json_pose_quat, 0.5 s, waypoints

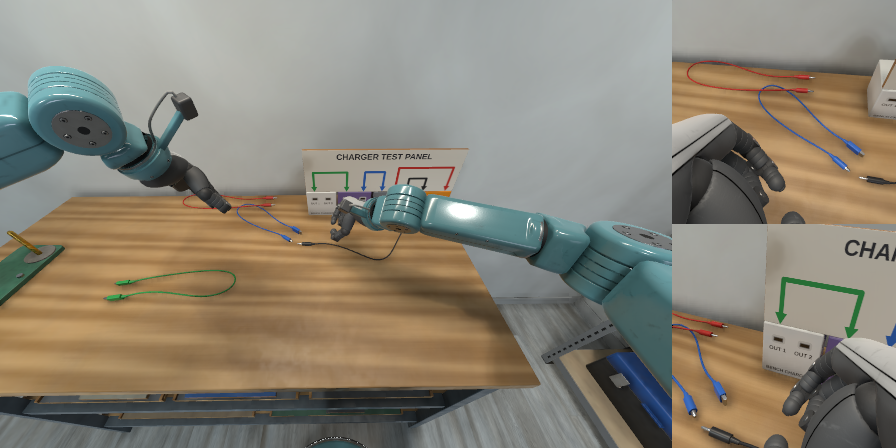R 567 11 83, 0 58 -82, 100 -1 0, 11, tips 17 29 106, 17 66 108, 6 43 74. L 499 203 202, -7 -58 -81, -75 -51 42, 12, tips 18 -28 107, 17 -66 108, 7 -43 74. Base. Head 0 43. Camera 168 -1 474, 73 0 -68, 0 -100 0
{"right": {"position": [0.567, 0.011, 0.083], "rotation": [0.214, -0.676, -0.671, -0.215], "gripper": 0.011, "thumb": [0.017, 0.029, 0.106], "index": [0.017, 0.066, 0.108], "middle": [0.006, 0.043, 0.074]}, "left": {"position": [0.499, 0.203, 0.202], "rotation": [0.288, 0.862, -0.405, 0.097], "gripper": 0.012, "thumb": [0.018, -0.028, 0.107], "index": [0.017, -0.066, 0.108], "middle": [0.007, -0.043, 0.074]}, "base": [0.000, 0.000, 0.000], "head": [0.000, 0.750]}

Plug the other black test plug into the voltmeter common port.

{"right": {"position": [0.590, 0.076, 0.007], "rotation": [0.210, -0.684, -0.664, -0.218], "index": [0.018, 0.065, 0.107], "middle": [0.006, 0.044, 0.075]}, "left": {"gripper": 0.011}}
